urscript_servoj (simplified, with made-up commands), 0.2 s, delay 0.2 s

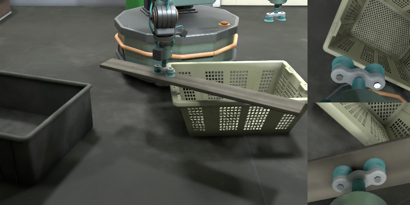R joints 125 8 13 103 16 -22 42, 534 -233 219, 0 -1 -100, 74 67 -1, 0. L joints 140 16 33 112 38 -31 -4, 498 183 355, 0 0 -100, 0 -100 0, 40. Torso joints 20. Camera 1682 -604 722, -86 25 -45, 28 96 0
right: servoj([2.1810, 0.1345, 0.2216, 1.8002, 0.2862, -0.3866, 0.7410])
right: rq_move(255)
left: servoj([2.4371, 0.2752, 0.5712, 1.9512, 0.6617, -0.5474, -0.0698])
left: rq_move(0)
set_torso([0.020])

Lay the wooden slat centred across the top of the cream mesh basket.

right: servoj([2.1930, -0.0578, 0.3182, 1.8504, 0.2451, -0.3476, 0.5489])
